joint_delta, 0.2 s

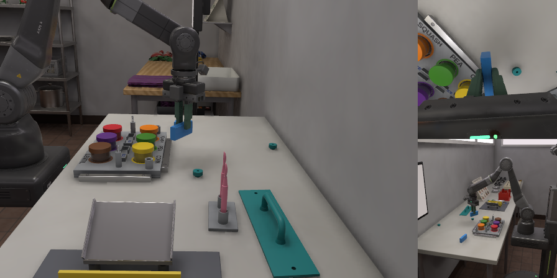R joints -5 32 87 0 60 -51, 541 -20 978, 0 0 -100, 83 -55 0, 16. Torso joints 453. Base. Camera 558 -970 1268, 6 94 -33, 100 -5 4

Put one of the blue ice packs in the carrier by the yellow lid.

R496452575500473414497 B500500500
